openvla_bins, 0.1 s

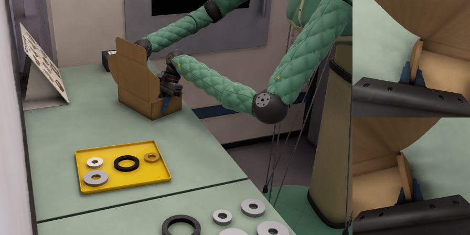R -208 -103 2028, -28 93 23, -66 -36 66, 9. L -58 -35 1868, -29 93 21, -66 -35 66, 9. Base. Camera 875, 1 -88 -47

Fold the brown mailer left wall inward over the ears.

128 128 128 128 128 128 16 128 130 129 128 128 128 17 128 128 128
